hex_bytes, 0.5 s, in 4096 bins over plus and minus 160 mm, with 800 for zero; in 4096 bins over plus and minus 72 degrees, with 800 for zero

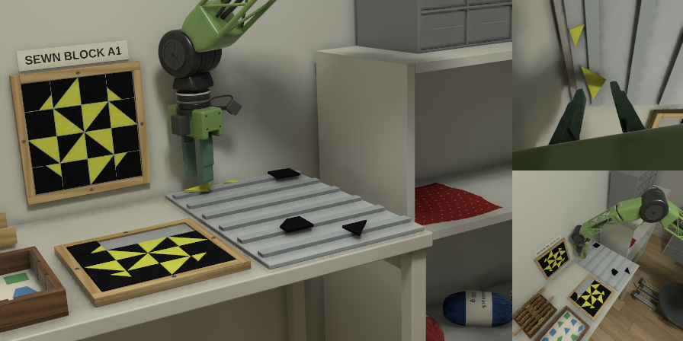R -131 401 1418, 0 100 0, 65 0 -76, 42. Base. Camera 442, -1 27 96, 100 5 0

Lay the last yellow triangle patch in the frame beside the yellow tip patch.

84E7FF8E88008008009A4800800800
